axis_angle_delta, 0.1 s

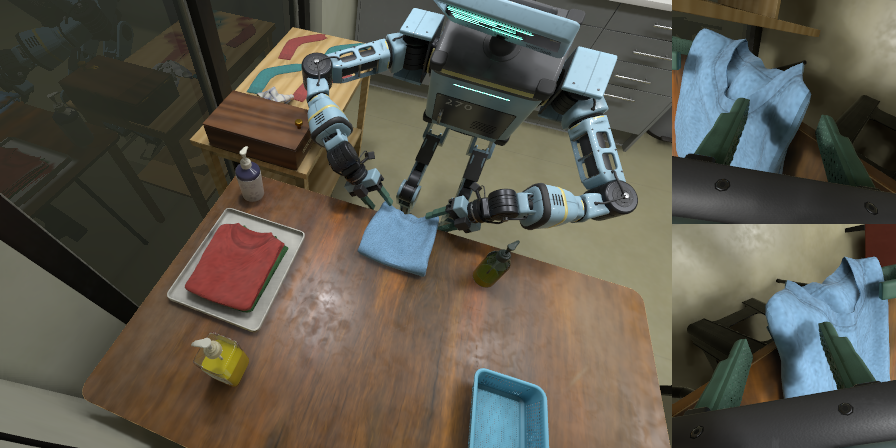R 518 -159 25, -6 66 -75, -8 74 67, 60. L 503 24 20, 7 -67 -74, -7 74 -67, 60. Base. Camera 1197 -29 871, -53 -22 -82, -43 90 4

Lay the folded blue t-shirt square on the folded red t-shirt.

right position: 0.0 0.1 -0.7
left position: 0.1 0.0 0.0; rotation: -0.12 -0.99 0.03 0.3
